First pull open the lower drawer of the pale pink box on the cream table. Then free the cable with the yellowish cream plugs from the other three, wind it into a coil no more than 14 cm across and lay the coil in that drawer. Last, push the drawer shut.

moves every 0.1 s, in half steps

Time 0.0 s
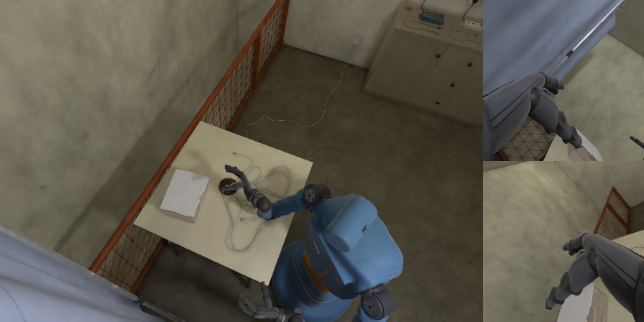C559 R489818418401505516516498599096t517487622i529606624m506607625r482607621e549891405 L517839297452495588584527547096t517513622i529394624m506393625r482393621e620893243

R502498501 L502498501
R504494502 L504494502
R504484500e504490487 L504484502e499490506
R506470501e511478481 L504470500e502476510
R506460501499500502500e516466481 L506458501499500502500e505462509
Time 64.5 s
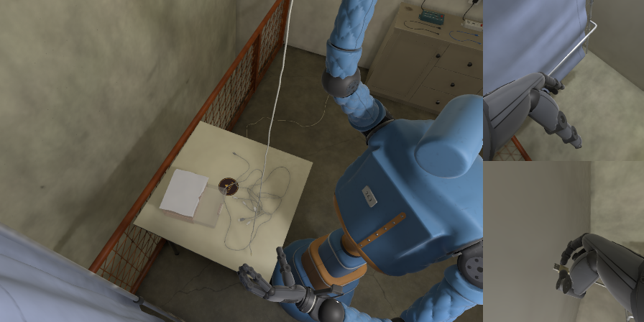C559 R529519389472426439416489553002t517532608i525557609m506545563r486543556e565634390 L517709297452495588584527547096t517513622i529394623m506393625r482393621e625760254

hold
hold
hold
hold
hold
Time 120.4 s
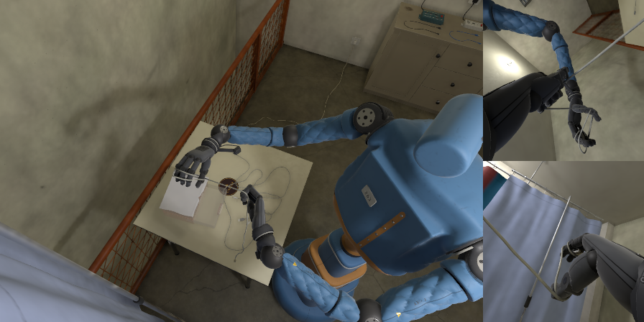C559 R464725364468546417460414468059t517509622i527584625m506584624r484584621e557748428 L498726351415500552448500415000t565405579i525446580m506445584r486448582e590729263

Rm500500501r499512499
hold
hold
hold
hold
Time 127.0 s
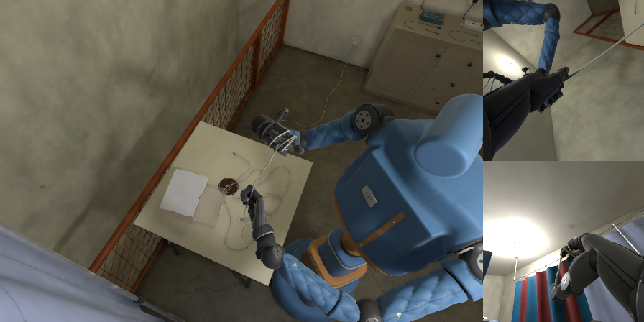C559 R540676366560488421452416476060t517507621i527584625m506584624r484583621e570759428 L498726350415500552448500415000t565405579i525446580m506445584r486448581e590729263

R430444439480536495500m500500501
R419456443486538497500e462482450
R411468450490540497500
R403482457494542499500r499513499
R399496462499542502500t502490499
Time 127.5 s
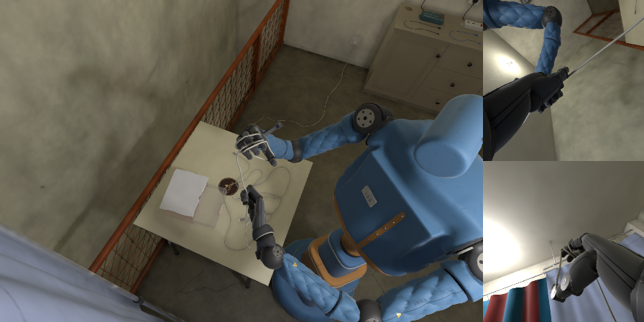C559 R516665352530475408446416505060t517508621i527584625m506584625r484583621e560755414 L498726350415500552448500415000t565405579i525446580m506445584r486448581e590729263

R398510468505542503500r499514499
R398522472509542504500
R401536480513540506500m500500499e481480475
R404548487517538506500e482482487
R410560492522534504500
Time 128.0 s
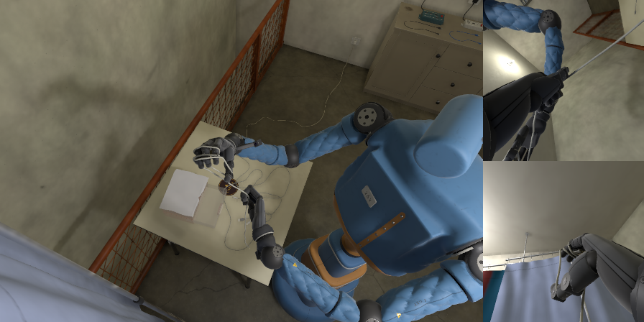C559 R486673345496484401454413516060t517508621i527584625m506584624r484584621e555750406 L498726350415500552448500415000t565405579i525446580m506445584r486448581e590729263

R419568498526530506500
R428576505529528505500i500500499
R438584512531526504500
R449590517536520504500
R462596524538516503500r499512498
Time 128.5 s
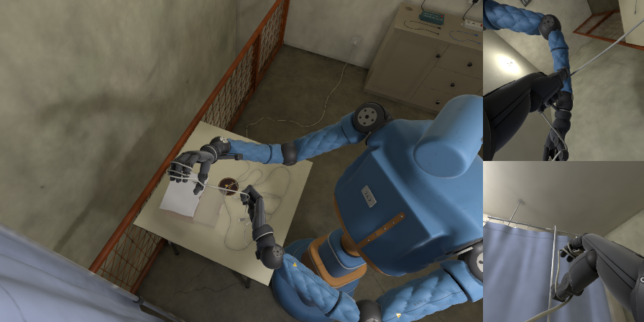C559 R465696347473511404461408501060t517508621i527584624m506584624r484584621e553748408 L498726350415500552448500415000t565405579i525446580m506445584r486448581e590729263

R473594527537512502500
R485590531535506501500i500500501
R497580530531502500500r499513498e503496539
R507568526528500498500e506498538
R512554521522498500500m500499500e504498529
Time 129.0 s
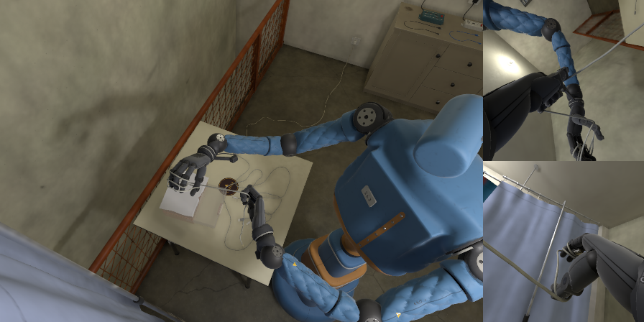C559 R461721356467539414460412476060t517508622i527584625m506584624r484584621e555748419 L498726350415500552448500415000t565405579i525446580m506445584r486448581e590729263

R512538517518496500500
R509522509512498499500
Rm500500501
R505498498i500499500r499514499
hold
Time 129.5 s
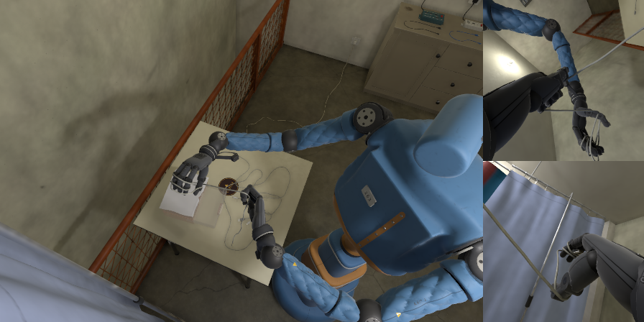C559 R462728358468546417460414468059t517508622i527584625m506584625r484584621e556749423 L498726350415500552448500415000t565405579i525446580m506445584r486448581e590729263

hold
hold
Rt501489498
Rm500500499
Rr499512498
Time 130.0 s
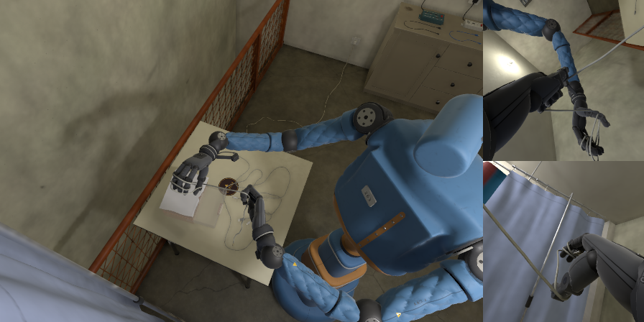C559 R462728358468546417460414468058t517509621i527584625m506584625r484585621e556748423 L498726350415500552448500415000t565405579i525446580m506445584r486448581e590729263

Rt501489499
hold
hold
Ri500501500r499512499
hold
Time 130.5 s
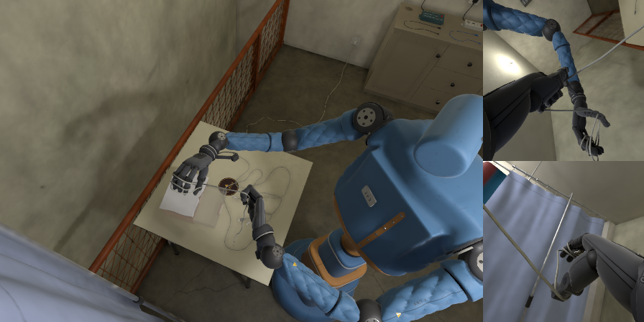C559 R462727358468546417460414468058t517509621i527584625m506584624r484585621e556748423 L498726350415500552448500415000t565405579i525446580m506445584r486448581e590729263

hold
hold
hold
Rr499511499
hold
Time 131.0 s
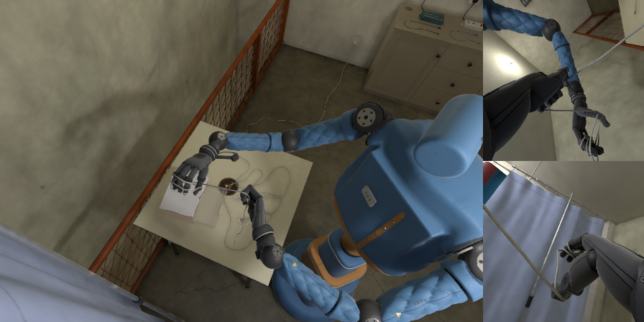C559 R462727358468546417460414468059t517509621i527584625m506584624r484585621e556748423 L498726350415500552448500415000t565405579i525446580m506445584r486448581e590729263

hold
Ri500499500
Rr499510499
hold
Rm500500501
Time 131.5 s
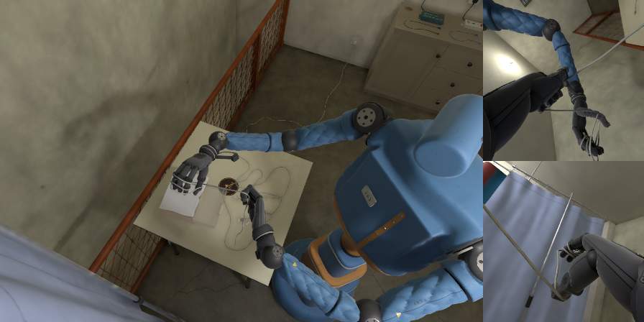C559 R462727358468546417460414468058t517509621i527584625m506584624r484585621e556748423 L498726350415500552448500415000t565405579i525446580m506445584r486448581e590729263

hold
Rt502489499
Rr499510499
hold
R502498501r499509499 L507498499
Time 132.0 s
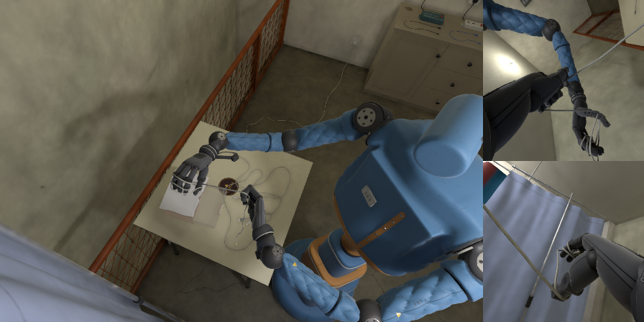C559 R462728358468546417460414468059t517509622i527584625m506584625r484585621e556748423 L498726350415500552448500415000t565405579i525446580m506445584r486448581e590729263

R501500503m500499499 L512500499
R499502506i500500499 L517502497
R495506511 L523504498
R493510514 L528506498
R492514516t499489498i500501500m500501500 L530506497
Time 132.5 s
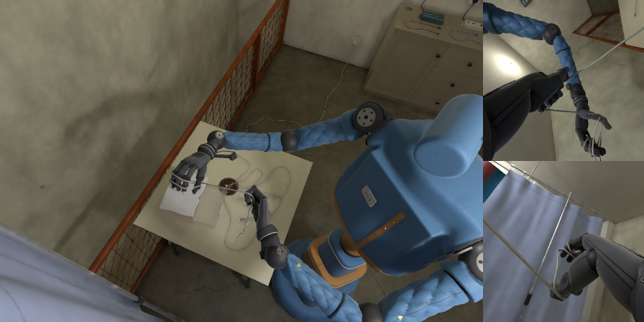C559 R460730361468546417460414468058t519509622i527584624m506583624r484584621e555748422 L502728351415500552448500415000t565405579i525446580m506445584r486448582e592730261

R489514517 L533506496
R489512519t499489498 L535508497
R489512519i500500501 L534510499
R491512518 L531508500
R494510513t500490499 L528506498
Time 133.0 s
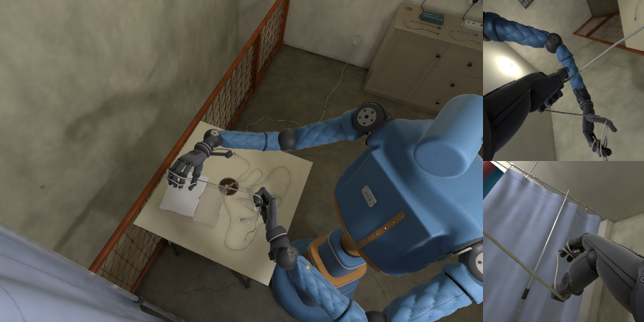C559 R456734366468546417460414468059t517509621i527584625m506584624r484584621e554746422 L510731351415500552448500415000t565405579i525446580m506445584r486448582e595733256

R495506511 L523504498
R503510508502498501500 L515502496
R515522510506498501500
R531538515513496500500 L505498498
R544550524519494498500
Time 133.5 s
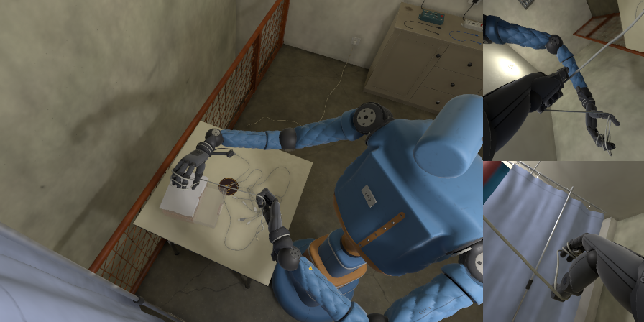C559 R459742370470552420460417461059t517508621i527584625m506584624r484584621e555747424 L511732351415500552448500415000t565405579i525446580m506445584r486448582e597734255

R561560530521490494500i500499500 L507496499
R576566535523486494500r499510498
R591564538526484493500m500500501e550516567
R605558540527480491500
R615548538526476488500r499511499
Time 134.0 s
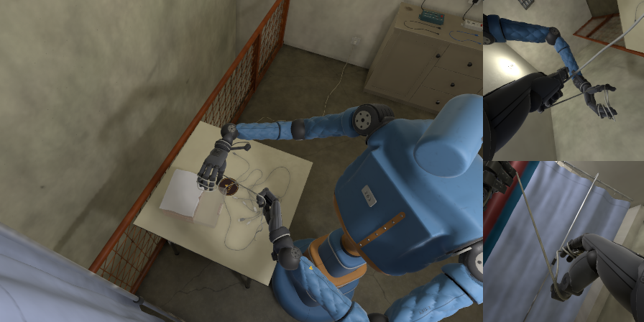C559 R483759380485570431461431439059t517509621i527584625m506584625r484584620e569753441 L512732351415500552448500415000t565405579i525446580m506445584r486448582e597734255

R618536536523472485500
R618524531520470483500
R617510528518470482500
R615498525512468479500i500500499m500500499
R613490520508468479500r499511500e529476545
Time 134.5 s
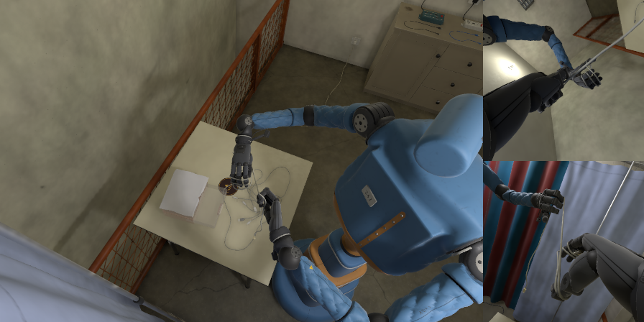C559 R514763388514581443470448420058t516509621i527583624m506584625r484584621e582750457 L512732351415500552448500415000t565405579i525446580m506445584r486447582e597734255

R610480516503468479500e525476539
R607472512498468477500e523480531
R601462507494470475500r499509499
R596454500493472474500r499508499
R588442494488472474500i500500501
